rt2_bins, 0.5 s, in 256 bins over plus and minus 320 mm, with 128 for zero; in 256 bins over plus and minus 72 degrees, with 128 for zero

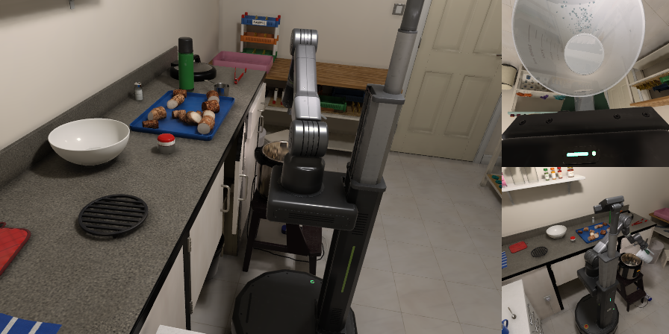R -26 -683 911, -57 -33 -75, 51 -86 0, 22. Base. Camera 154 1137 1640, 7 -86 -50, -99 -11 6

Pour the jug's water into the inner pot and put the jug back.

0 128 128 128 128 128 128 255 128 128 128
